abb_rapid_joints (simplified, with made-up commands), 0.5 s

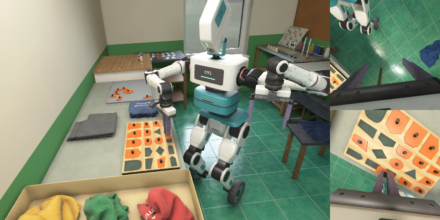R joints 88 8 -81 73 -94 98 82, 506 -9 872, -1 -1 -100, -31 -95 1, 13. L joints 162 84 -132 113 -72 115 -129, 320 430 1015, 0 0 -100, -35 94 0, 128. Torso joints 278. Base. Camera 1216 702 1529, -62 -63 -46, -70 72 -4
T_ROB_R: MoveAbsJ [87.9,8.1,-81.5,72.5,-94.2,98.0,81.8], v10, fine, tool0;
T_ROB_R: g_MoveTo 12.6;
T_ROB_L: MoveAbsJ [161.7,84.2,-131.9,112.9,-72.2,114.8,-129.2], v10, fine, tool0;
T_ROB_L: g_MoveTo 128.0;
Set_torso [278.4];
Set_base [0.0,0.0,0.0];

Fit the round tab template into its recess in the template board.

T_ROB_R: MoveAbsJ [85.6,-3.6,-83.8,54.8,-97.3,92.5,75.5], v150, fine, tool0;
T_ROB_R: g_MoveTo 6.5;
T_ROB_L: MoveAbsJ [161.7,84.2,-131.9,112.8,-72.1,114.8,-129.2], v10, fine, tool0;
